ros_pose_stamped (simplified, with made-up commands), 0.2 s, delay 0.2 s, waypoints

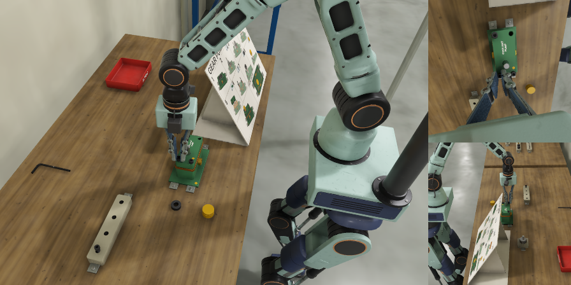R 460 90 103, 1 0 -100, -99 -15 -1, 10. Base. Camera 254 703 822, 12 -68 -72, -98 -21 3
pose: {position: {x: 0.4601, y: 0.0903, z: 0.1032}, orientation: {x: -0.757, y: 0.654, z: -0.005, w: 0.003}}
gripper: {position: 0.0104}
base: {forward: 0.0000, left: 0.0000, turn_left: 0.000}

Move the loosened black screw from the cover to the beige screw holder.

pose: {position: {x: 0.4581, y: 0.0909, z: 0.1028}, orientation: {x: -0.960, y: 0.278, z: -0.001, w: 0.000}}
gripper: {position: 0.0000}
base: {forward: 0.0004, left: 0.0004, turn_left: 0.000}
